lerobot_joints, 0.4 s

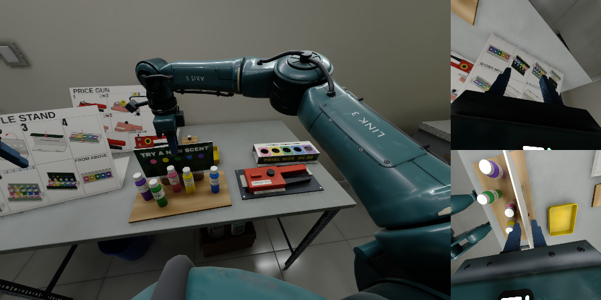R joints 108 1 -103 63 -69 88 -26, 516 33 1033, 0 0 -100, 100 -8 0, 22. L joints 120 73 -101 109 -92 93 -125, 456 385 1090, 32 12 -94, -36 93 0, 60. Torso joints 379. Base. Head -15 38. Camera 112 -23 1319, 76 -21 -62, -26 -97 0
{"right_j1.pos": 107.9, "right_j2.pos": 1.1, "right_j3.pos": -102.6, "right_j4.pos": 62.9, "right_j5.pos": -68.8, "right_j6.pos": 87.7, "right_j7.pos": -26.3, "right_grip.pos": 20, "left_j1.pos": 120.1, "left_j2.pos": 72.8, "left_j3.pos": -100.6, "left_j4.pos": 108.8, "left_j5.pos": -92.3, "left_j6.pos": 93.2, "left_j7.pos": -124.5, "left_grip.pos": 54, "t1.pos": 379.2, "forward.pos": 0.0, "left.pos": 0.0, "turn_left.pos": 0.0, "pan.pos": -15.2, "tilt.pos": 38.4}

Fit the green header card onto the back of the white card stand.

{"right_j1.pos": 105.5, "right_j2.pos": 1.5, "right_j3.pos": -103.8, "right_j4.pos": 64.4, "right_j5.pos": -70.4, "right_j6.pos": 85.0, "right_j7.pos": -25.5, "right_grip.pos": 20, "left_j1.pos": 120.1, "left_j2.pos": 72.8, "left_j3.pos": -100.6, "left_j4.pos": 108.8, "left_j5.pos": -92.3, "left_j6.pos": 93.2, "left_j7.pos": -124.5, "left_grip.pos": 54, "t1.pos": 379.2, "forward.pos": 0.1, "left.pos": -0.2, "turn_left.pos": 0.0, "pan.pos": -15.2, "tilt.pos": 38.4}
